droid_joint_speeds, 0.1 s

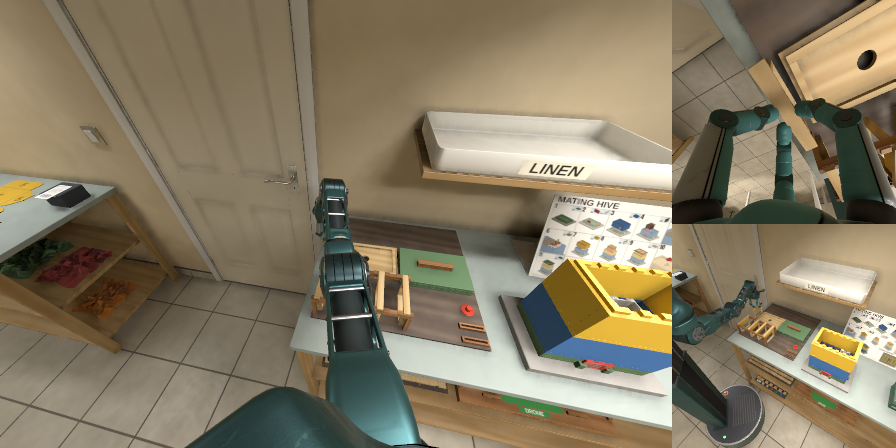R joints -60 65 40 10 -67 161, 397 568 965, 3 -3 -100, -22 -97 3, 18, tips 0 -15 150, 20 11 152, -13 7 150. Torso joints 645. Base. Head 55 42. Camera 78 69 1547, 43 61 -67, 82 -57 0

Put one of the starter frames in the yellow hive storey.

[0.00, 0.05, -0.05, 0.00, -0.01, 0.00, 0.98, 0.000, 0.000, 0.000, 0.000, 0.000, 0.000, 0.000, 0.000, 0.000, 0.068, 0.000, 0.000, 0.00, 0.00, 0.00]
